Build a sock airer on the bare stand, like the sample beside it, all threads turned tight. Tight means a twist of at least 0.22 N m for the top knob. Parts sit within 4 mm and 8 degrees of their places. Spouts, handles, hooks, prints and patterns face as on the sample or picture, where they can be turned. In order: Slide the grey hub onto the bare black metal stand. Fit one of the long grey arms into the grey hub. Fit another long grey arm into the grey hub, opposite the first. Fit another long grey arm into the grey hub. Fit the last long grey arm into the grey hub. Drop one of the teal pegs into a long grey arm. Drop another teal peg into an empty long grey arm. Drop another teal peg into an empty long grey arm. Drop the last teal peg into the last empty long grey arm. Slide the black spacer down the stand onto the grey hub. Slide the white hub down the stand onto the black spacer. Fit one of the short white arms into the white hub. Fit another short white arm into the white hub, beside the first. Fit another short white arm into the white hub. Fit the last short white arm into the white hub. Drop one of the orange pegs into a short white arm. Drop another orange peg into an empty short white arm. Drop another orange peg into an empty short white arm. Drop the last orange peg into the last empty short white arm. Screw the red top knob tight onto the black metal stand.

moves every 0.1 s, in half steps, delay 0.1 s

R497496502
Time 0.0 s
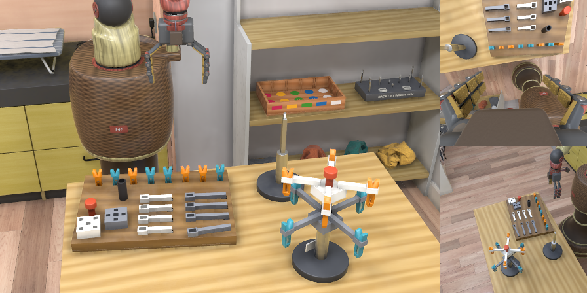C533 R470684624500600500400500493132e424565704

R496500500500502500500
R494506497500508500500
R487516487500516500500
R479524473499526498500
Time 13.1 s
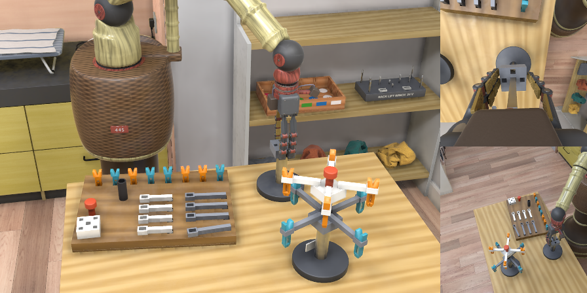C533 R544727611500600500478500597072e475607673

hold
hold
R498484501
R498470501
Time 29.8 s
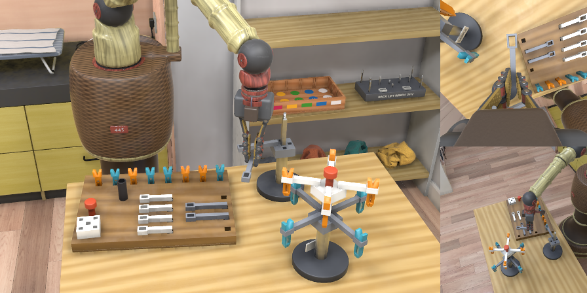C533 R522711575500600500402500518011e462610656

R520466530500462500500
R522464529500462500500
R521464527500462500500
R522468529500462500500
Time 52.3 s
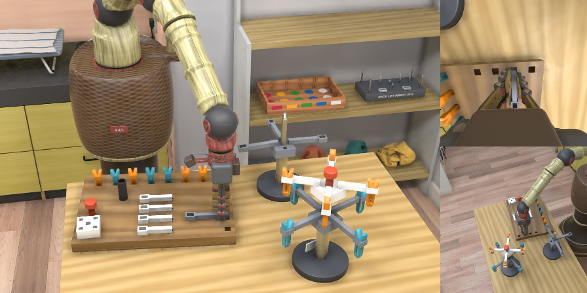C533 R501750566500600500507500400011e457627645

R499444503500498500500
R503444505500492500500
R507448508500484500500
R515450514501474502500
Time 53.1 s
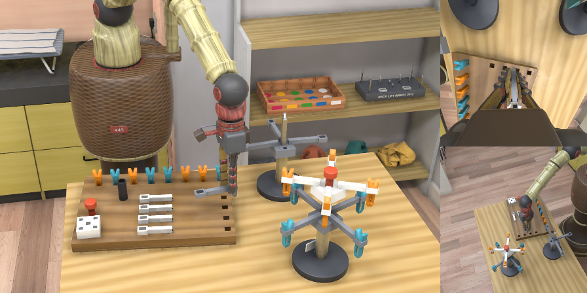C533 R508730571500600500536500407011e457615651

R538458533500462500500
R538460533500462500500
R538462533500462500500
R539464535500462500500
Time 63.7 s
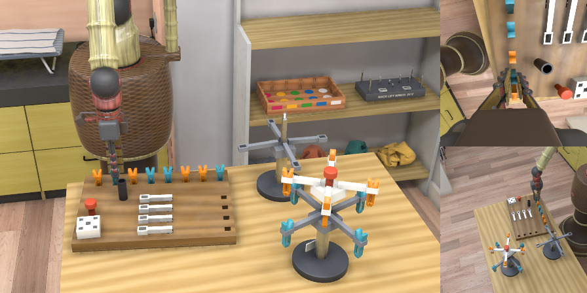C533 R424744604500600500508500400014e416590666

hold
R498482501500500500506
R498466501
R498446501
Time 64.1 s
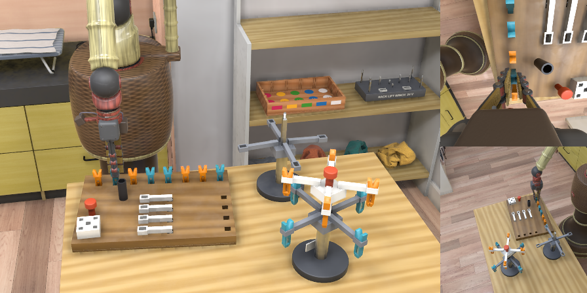C533 R424743604500600500508500400013e416590666

R499434503500502500500
R506426503500506500500
R518426508502512499500
R543430514502522499500
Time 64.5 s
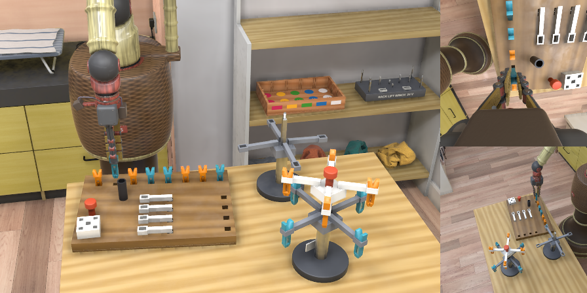C533 R425730604500600499506499400013e416583674

R567436519502528499500
R584446525500530500500
R595454527501530497500
R599460530501532497500
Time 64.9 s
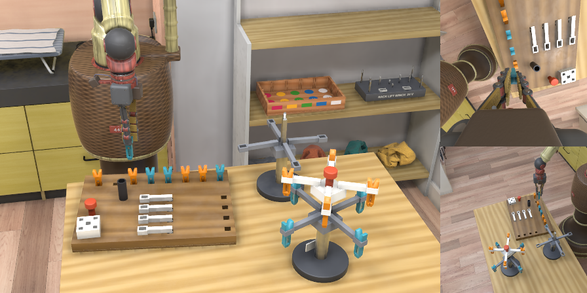C533 R438717608500600499487499401013e420577683

R600464532501532497500
R602468531501532497500
R602472531501532497500
R603476529500532496500
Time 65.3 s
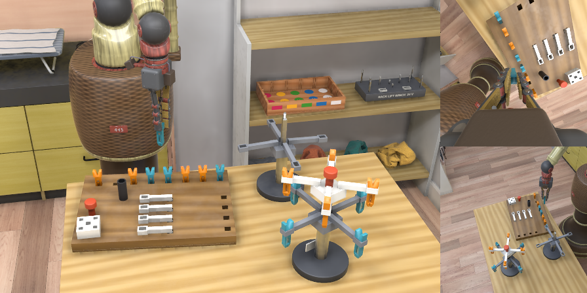C533 R460709614500600499464499407013e427574689

R604478531500532496500
R604478531501532497500
R604480531501532497500
R606482530501532497500
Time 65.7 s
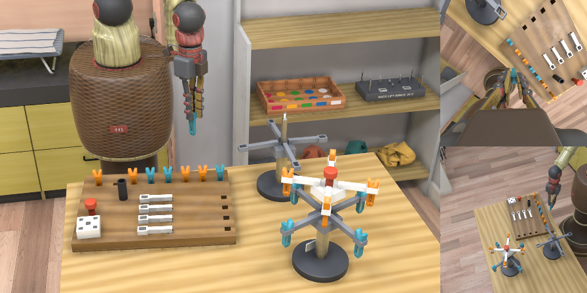C533 R483705621500600499443499418013e435574692

R604484531500532496500
R604484531498532497500
R604484531499532498500
R603486529501532497500
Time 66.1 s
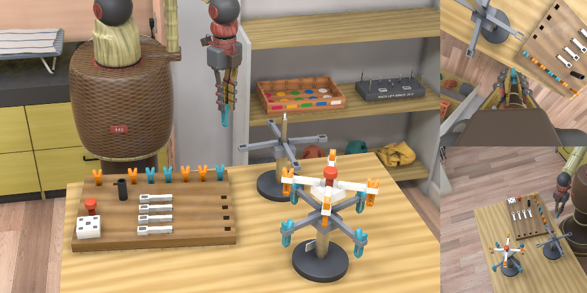C533 R506702628501600498425499434013e444576694

R601490529501532497500
R591494528500532496500
R580496525498532497500
R559498521499532498500
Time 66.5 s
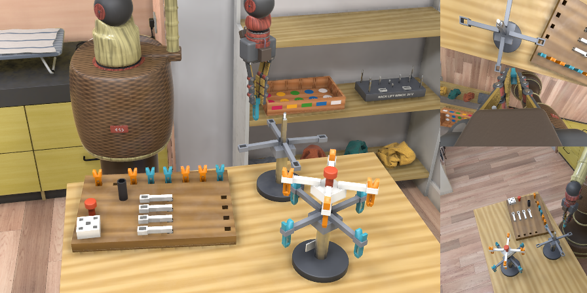C533 R528700634501600498411499454013e455580694

R541502515499532498500
R524504509499526498500
R512504505499518498500
R502504503
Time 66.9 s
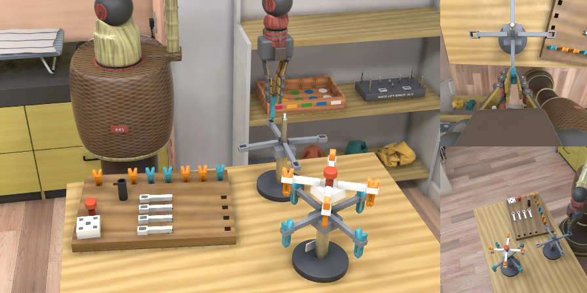C533 R538701637500600497403499475013e462583694

R499502503
hold
hold
hold
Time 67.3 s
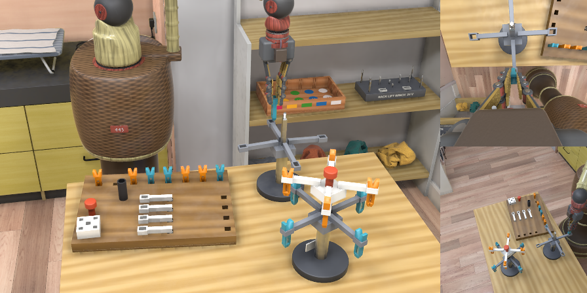C533 R539702637500600496402500479013e462584694

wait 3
R492502510
R489506516
R490504518500498500500
R493502511
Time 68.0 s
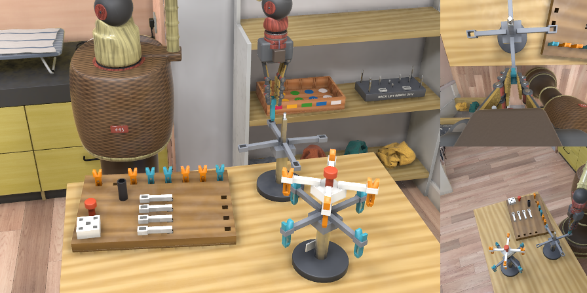C533 R538703639500600496402500479013e462583695

R496504505
R497508502
R498510501
R497510502
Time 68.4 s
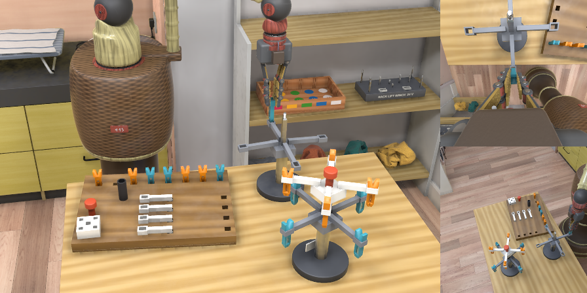C533 R537705640500600497402499478013e462583695

R497510502
R497508502
R497504502
hold
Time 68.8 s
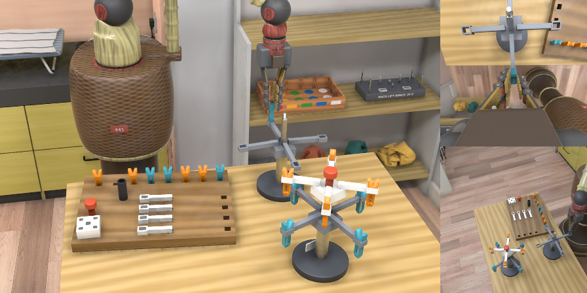C533 R537708640500600497402499478013e463585694

hold
hold
R498510501
R498526501
R498538501
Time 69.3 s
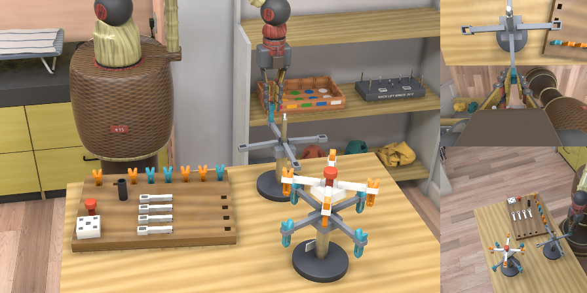C533 R537709640500600497402500478013e463585694

R498536501499500498500
R498528501
R497516502
R497504502
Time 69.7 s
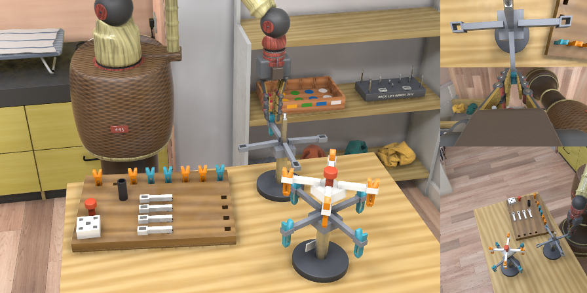C533 R537717639501600496402500478013e466588692

hold
Re513502487
hold
hold
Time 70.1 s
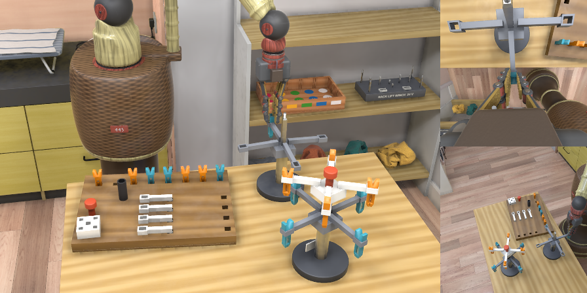C533 R537718639501600496402500478013e466588692

R498496504500500500513
R498496504
hold
hold
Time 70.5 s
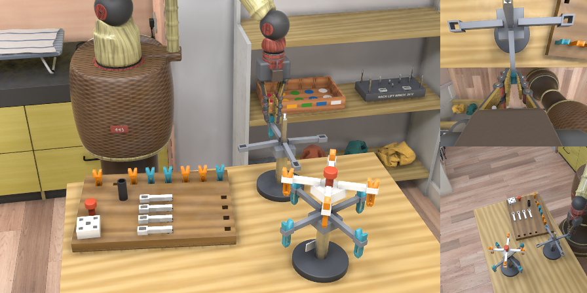C533 R537718639501600496402500478014e466588692

hold
hold
hold
hold
R498484501
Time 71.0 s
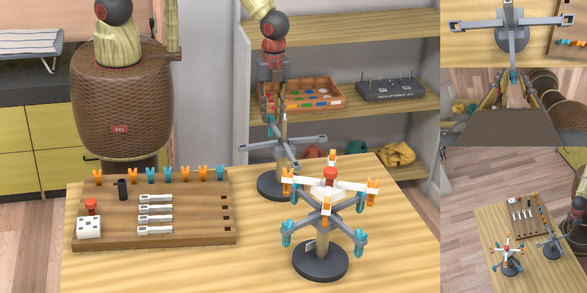C533 R537718639501600496402500478027e466588691

R498472501
R497464502
R494464501500498500500
R484472496500488500500
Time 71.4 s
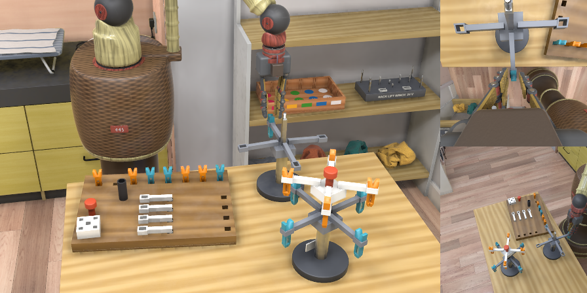C533 R537713639501600496403500478027e465586693

R469484491500480500500
R446496483500472500500
R426500477497466499500
R408508471497462499500
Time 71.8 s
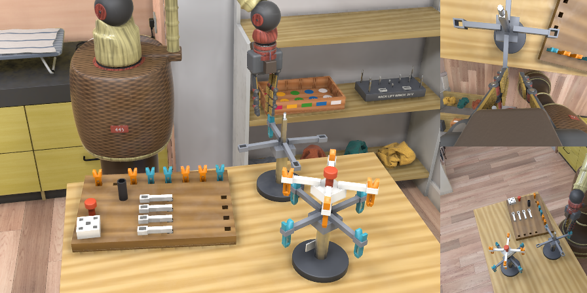C533 R529711636502600496408500462027e460583693

R400510468497462499500
R397516468498462501500
R399518467498462501503
R401522466498462501500
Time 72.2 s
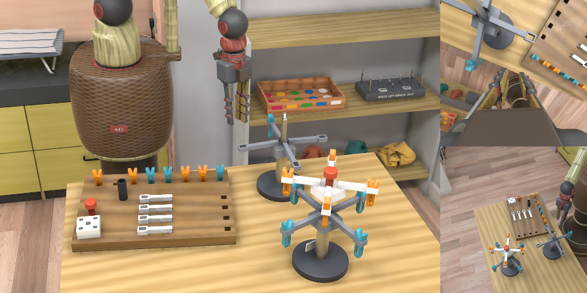C533 R508715628504600496422500437027e450580691

R401524466497464499500
R399524467497464499500
R397524468498462501500
R399524467498462501500
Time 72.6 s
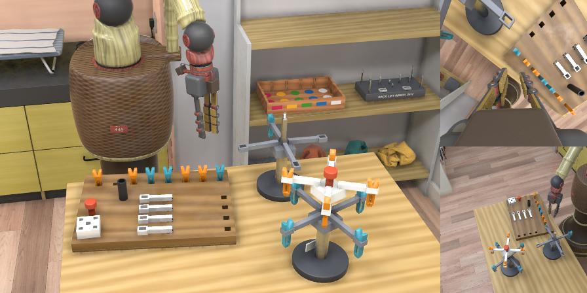C533 R487720620507600496442501418030e441579687

R399526467497462499500
R399528467497462499500
R403526469498462501500
R414526472500462500500
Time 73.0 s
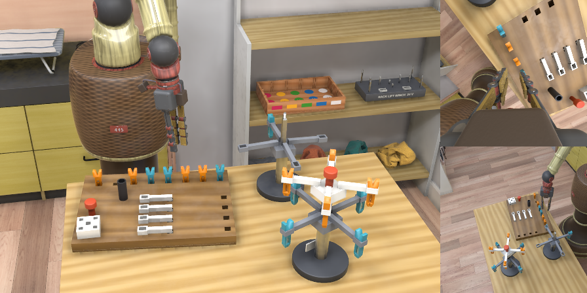C533 R466727612509600498468500405030e432581681

R425524475500464500500
R440524482497464499500
R458520488497464499500
R474518495498470501500
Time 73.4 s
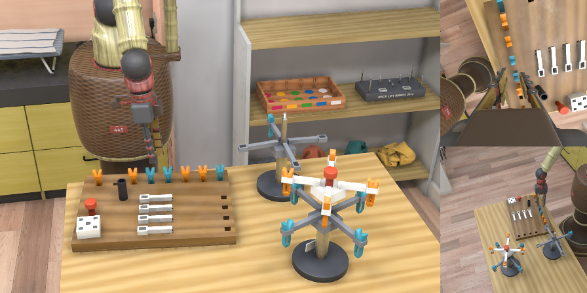C533 R451733607511599500495500400030e425584674

R486516496500480500500
R493512500500490500500
R497506502
R499502503
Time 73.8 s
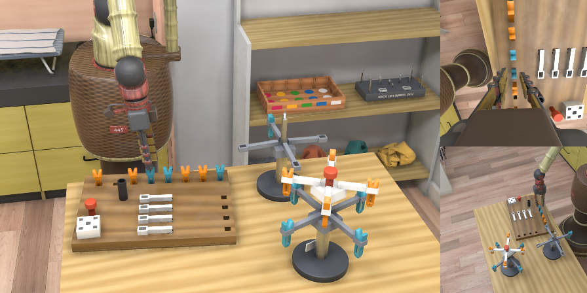C533 R449737606511599501508501400030e424587670

R499498503
hold
hold
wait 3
R498510501
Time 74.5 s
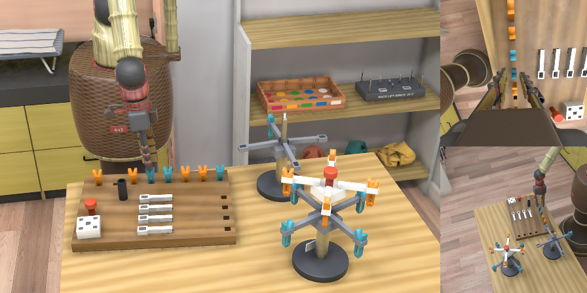C533 R449737606510599501508500400030e424587670

R500524500500500500480
R500530500
R498522501
R498512504
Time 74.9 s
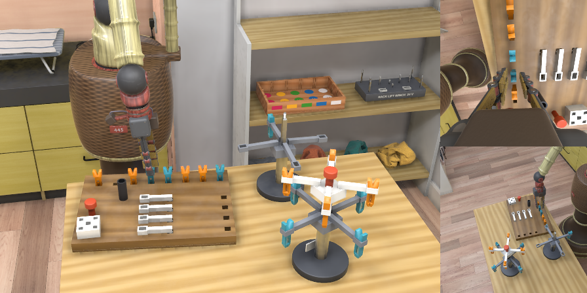C533 R449742606510599502508501400030e425590667

hold
hold
hold
hold
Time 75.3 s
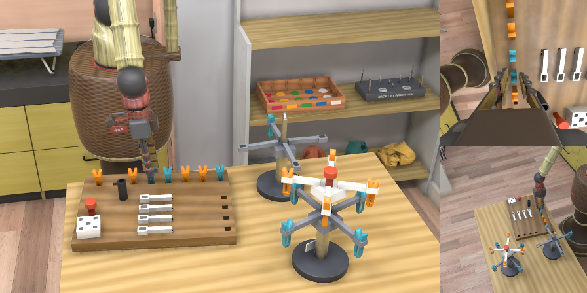C533 R449743606510599501507500400022e425591667

hold
hold
R498482501
R498466501
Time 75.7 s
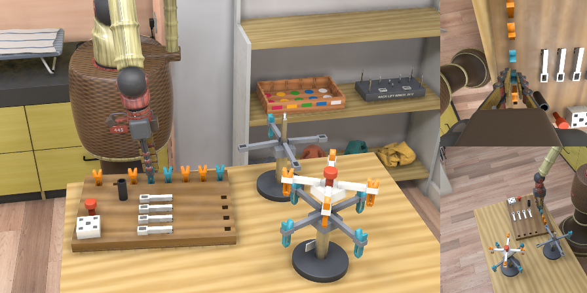C533 R449743606510599501508501400013e425591666

R498446501
R498436501
R506426499500506500500
R519424496500514500500
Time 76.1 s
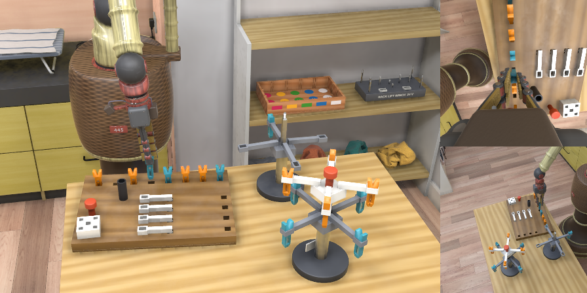C533 R449732606510599501507500400013e424586672

R542428489500524500500
R566436482500530500500
R585446478500532500500
R592454476500534500500
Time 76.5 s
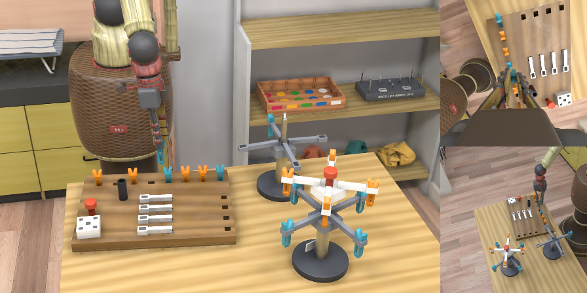C533 R460718603510600499488500401013e426580678

R597458475500534500500
R600462476500534500500
R601466475499536498500
R601470475501536497500
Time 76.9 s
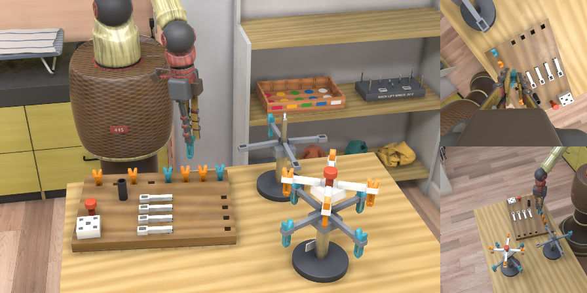C533 R482709597507600497464500407013e435581678

R600472473501534497500
R602474472499534498500
R601476475499536498500
R601476475499536498500
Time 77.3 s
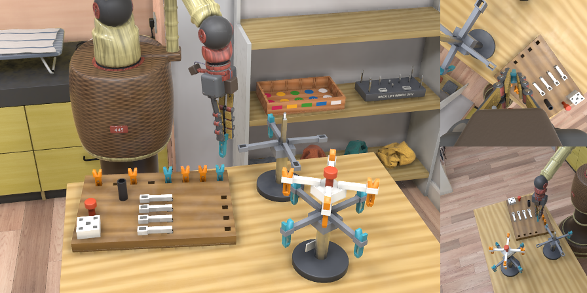C533 R505704591506600495441500420013e446587673

R601480475499534498500
R601482475499534498500
R601484475499536498500
R599486474499536498500
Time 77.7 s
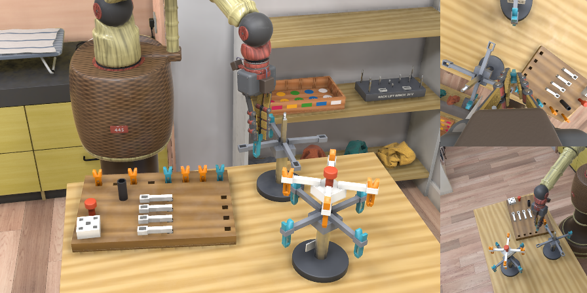C533 R527701586504600494422500438013e459596668

R587490479499536498500
R575494481499534498500
R557498487499534498500
R541500490499534498500
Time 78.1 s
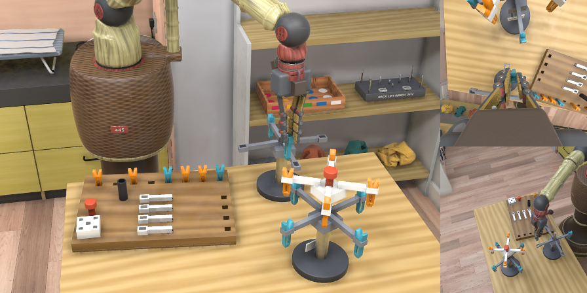C533 R546700581502600493408500461013e472611663

R523502496499528498500
R509504499499518498500
R501502502499510498500
R498500504
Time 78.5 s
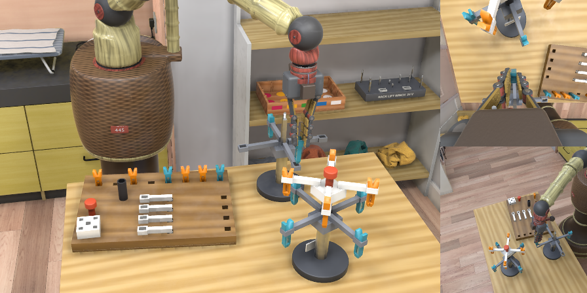C533 R551701580501600493402500478013e477619661

R498500504500500500500
hold
hold
hold
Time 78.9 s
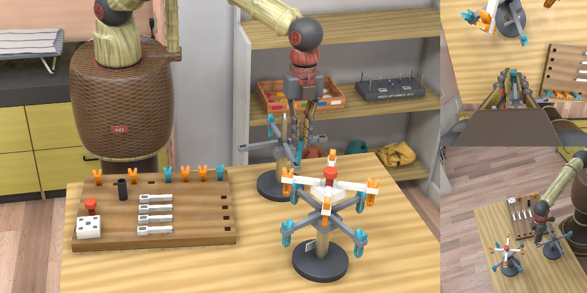C533 R552702580501600493402500479013e477619661

R495494503
hold
R493494504
hold
hold
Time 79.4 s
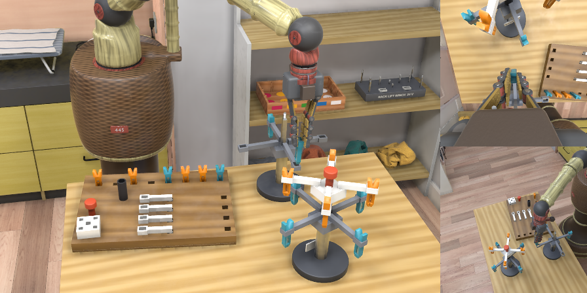C533 R551701580501600493402500479013e477619661

hold
hold
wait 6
R497500511
R496504516502498499500
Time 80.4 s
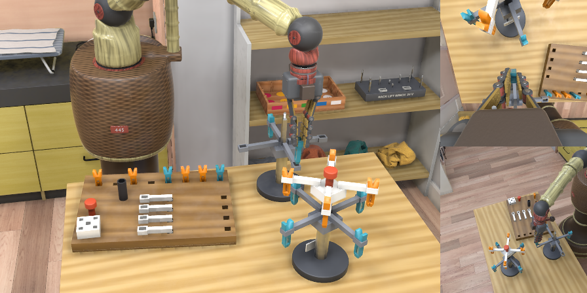C533 R551701580501600493402500479013e477619661

R496502516
R495500512
R495504508
R496510505
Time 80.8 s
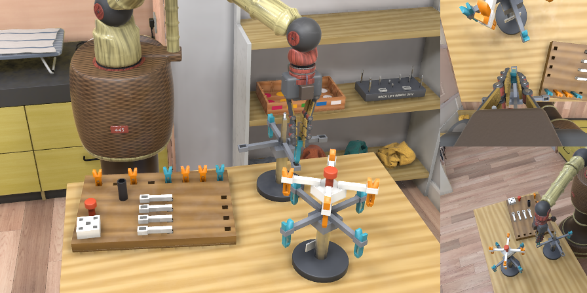C533 R551703582502600494403500478013e477617662

R498510504
R498510504
R496508505
R496506505
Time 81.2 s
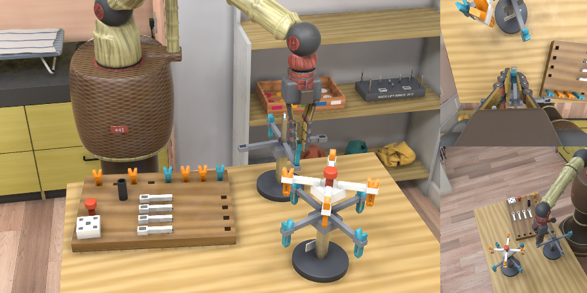C533 R551706582502600494403500478013e477618662

R496502505500500500500
hold
hold
hold
R496512505
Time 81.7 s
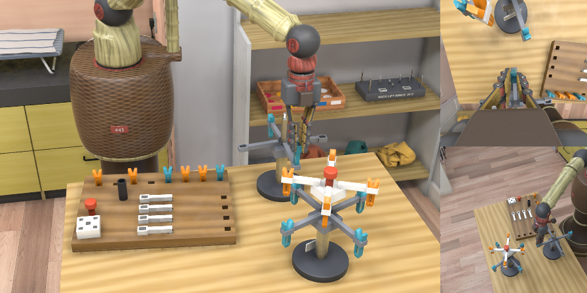C533 R551707582502600493403500478013e477618662

R496526505
R496536505
R496536505
R496530505
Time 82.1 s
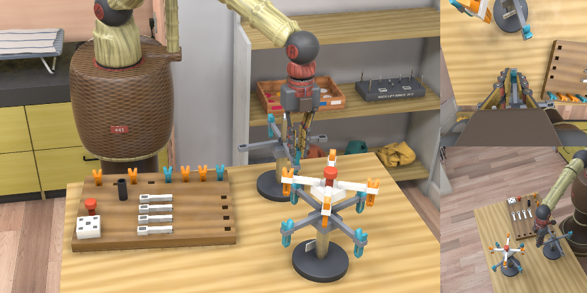C533 R551712583502600493402500478013e477619661

R496516505
R496504505
hold
hold
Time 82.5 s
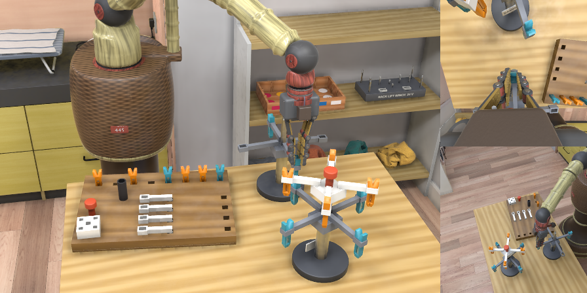C533 R551717583502600493402500478013e478621661

R497496506500500500513
hold
hold
R496498505
